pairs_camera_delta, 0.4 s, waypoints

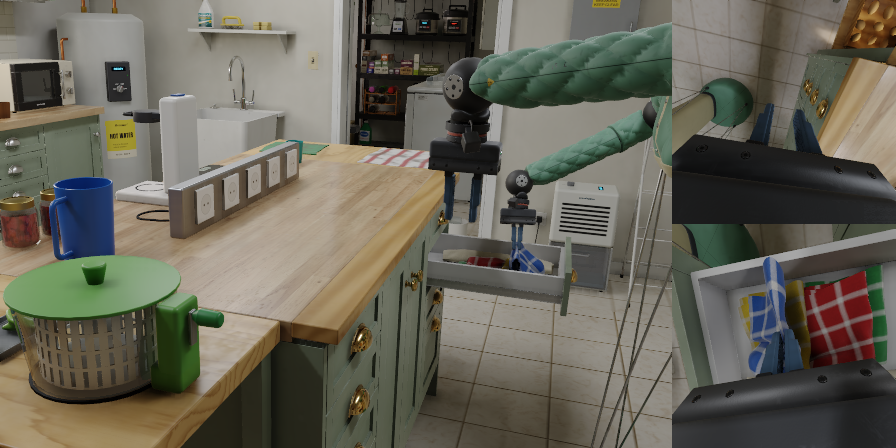R 587 72 2154, -7 99 -10, -97 -5 23, 5. L 208 -18 1104, -2 96 28, -94 -11 32, 28. Base. Camera 1400, 2 -96 -28

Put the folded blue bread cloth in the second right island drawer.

R: position x=-36 y=+55 z=+28 rotation rx=-1.8 ry=+1.5 rz=-5.3 grip=+2 | L: position x=+0 y=+0 z=+0 | base forward=+0 left=+0 turn_left=+0.0
